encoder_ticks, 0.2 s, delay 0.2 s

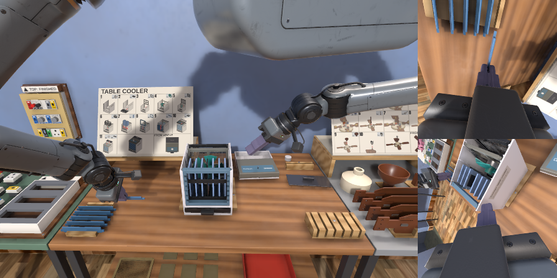R joints -25 43 -32 127 -20 -31 63, 263 -81 239, 39 59 -70, 33 -80 -50, 0. L joints -5 55 -41 93 -17 -22 141, 379 336 96, 44 -19 -88, 80 -36 48, 3. Torso joints 682. Base. Camera -309 277 608, 84 -32 -44, -36 -93 -3
1763,2539,1687,3488,1816,1693,2767,0,1997,2671,1584,3106,1856,1799,3654,3,682,0,0,2048

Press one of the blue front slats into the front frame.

1936,2384,1607,3456,1656,1347,2826,0,1828,2616,1548,3144,2196,1946,3487,0,682,0,0,2048
